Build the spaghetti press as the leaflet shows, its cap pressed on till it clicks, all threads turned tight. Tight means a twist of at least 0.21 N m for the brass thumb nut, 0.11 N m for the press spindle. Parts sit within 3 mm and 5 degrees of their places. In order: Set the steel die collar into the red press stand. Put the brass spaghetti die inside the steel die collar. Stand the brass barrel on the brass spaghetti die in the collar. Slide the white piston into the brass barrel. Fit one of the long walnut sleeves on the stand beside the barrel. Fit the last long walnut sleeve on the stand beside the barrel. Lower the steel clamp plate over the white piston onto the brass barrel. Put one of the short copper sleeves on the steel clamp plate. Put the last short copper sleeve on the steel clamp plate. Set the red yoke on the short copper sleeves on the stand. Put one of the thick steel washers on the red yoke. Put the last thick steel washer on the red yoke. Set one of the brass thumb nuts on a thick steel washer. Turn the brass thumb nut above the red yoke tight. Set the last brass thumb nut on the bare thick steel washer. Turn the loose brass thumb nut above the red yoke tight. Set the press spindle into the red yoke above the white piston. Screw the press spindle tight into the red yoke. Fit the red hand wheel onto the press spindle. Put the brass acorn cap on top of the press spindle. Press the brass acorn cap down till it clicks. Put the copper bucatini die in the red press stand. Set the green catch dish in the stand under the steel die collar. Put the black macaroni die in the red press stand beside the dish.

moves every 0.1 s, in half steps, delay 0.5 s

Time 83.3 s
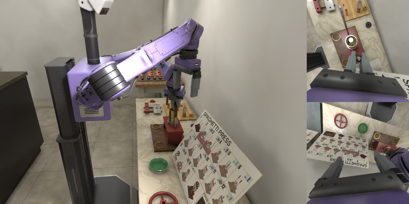C524 R531568425500600500449500586094e470542375 L531613478518590540591500459016e489553533

hold
hold
hold
L500500500
hold
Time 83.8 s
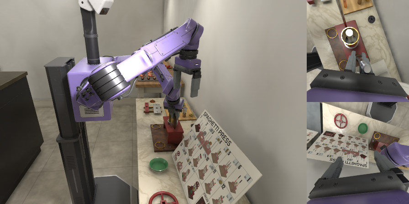C524 R531569425500600500449500586094e470542375 L531627478518590540591500459016e491561533

L500500500499500502512
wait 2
L499500502500500500500
L499490502
L499476502
L500448500
